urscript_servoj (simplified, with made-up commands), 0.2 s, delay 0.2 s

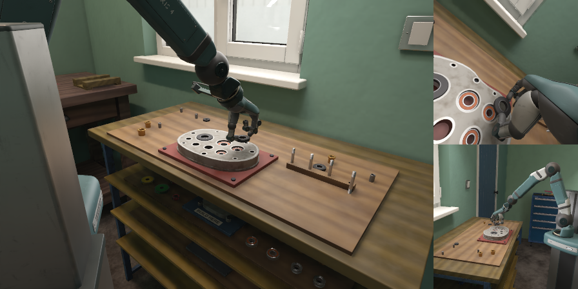R joints 69 14 122 7 -1, 251 -466 80, -1 -1 -100, 36 -93 0, 22, tips 17 21 107, 17 72 108, 6 45 65. Torso joints 552. Base. Camera -421 -224 385, 88 -22 -41, -24 -97 1
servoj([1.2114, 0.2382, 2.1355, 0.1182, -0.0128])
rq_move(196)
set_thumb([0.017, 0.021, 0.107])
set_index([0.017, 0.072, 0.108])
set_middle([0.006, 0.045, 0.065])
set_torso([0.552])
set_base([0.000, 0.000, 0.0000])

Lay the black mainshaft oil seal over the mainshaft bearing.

servoj([1.0977, 0.2327, 2.1876, 0.0753, -0.0025])
rq_move(236)
set_thumb([0.017, 0.024, 0.105])
set_index([0.018, 0.068, 0.106])
set_base([0.000, 0.000, -0.0003])
